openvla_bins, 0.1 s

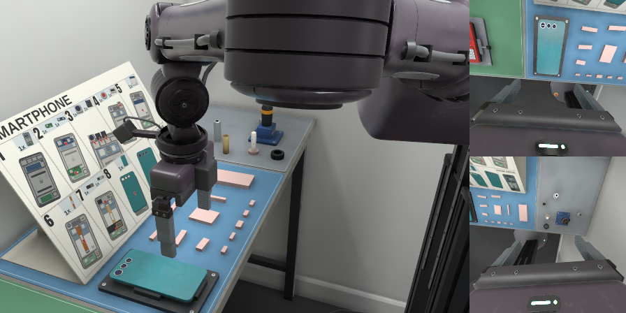R 41 -343 969, 1 88 48, 17 -48 86, 110. L -72 102 645, 0 87 49, 36 -45 82, 110. Base. Camera 548, -1 -88 -48

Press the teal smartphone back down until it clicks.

128 128 128 128 128 128 255 129 127 127 128 128 128 255 128 128 128
